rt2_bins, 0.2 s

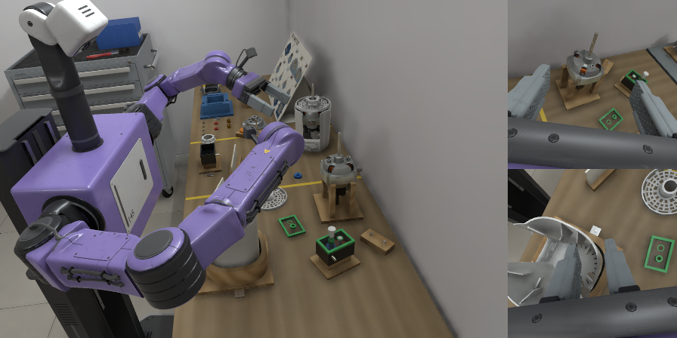R 396 21 199, -43 37 -82, 69 72 -3, 30. L 464 275 308, 82 -39 -42, -39 -92 9, 94. Base. Camera 522 -729 763, -12 83 -55, 99 8 -9

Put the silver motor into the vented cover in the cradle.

0 144 106 144 128 128 77 174 151 122 127 129 160 170 0 128 128 128
